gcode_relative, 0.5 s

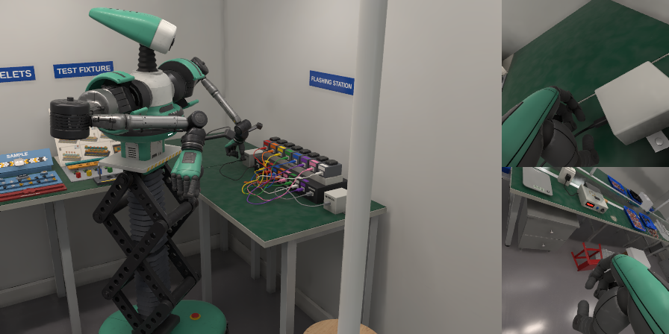R 375 -364 251, 0 0 -100, 26 -97 0, 8, tips 17 30 106, 18 64 108, 6 43 74, -10 40 66, -21 39 60. L 94 614 39, 9 11 -99, 82 -58 1, 11, tips 17 -29 107, 18 -66 108, 6 -44 74, -10 -41 65, -22 -40 59. Base. Camera 965 -1440 763, -35 88 -32, 93 37 0

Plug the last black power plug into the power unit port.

T1 G91 G1 X0.0 Y0.0 Z0.0 A0.0 B0.0 C0.0 S8.7
T2 G91 G1 X-47.0 Y-58.2 Z55.6 A-3.6 B2.2 C8.4 S10.6
T2 M100 (ring) 0.0 1.0 0.9
